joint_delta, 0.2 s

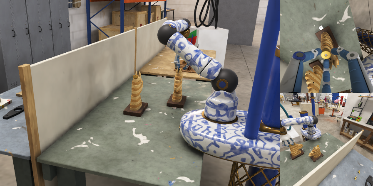R joints 10 59 -91 92 59 90 137, 306 -406 225, 0 1 -100, -52 85 1, 32, tips 0 -24 147, 21 12 146, -21 12 146. Torso joints 576. Base. Camera 113 1154 627, 26 -90 -35, -96 -28 3

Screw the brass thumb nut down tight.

R503464539499466469240500i500500500m500500500 T501 B500500500
